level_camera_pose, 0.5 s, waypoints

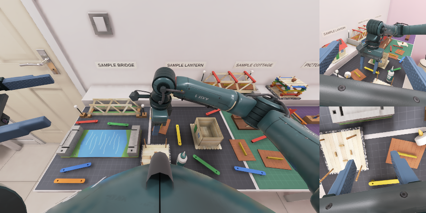R -21 389 271, -16 99 -1, -10 0 100, 60. L -227 152 168, 89 7 44, 43 12 -89, 110. Base. Head 0 46. Camera 515, 0 72 69, 100 0 0
R495597318484599499490500600060 L443538292589507544543512411110 B500500500 E500500

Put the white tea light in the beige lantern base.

R492605350497600499458500591060
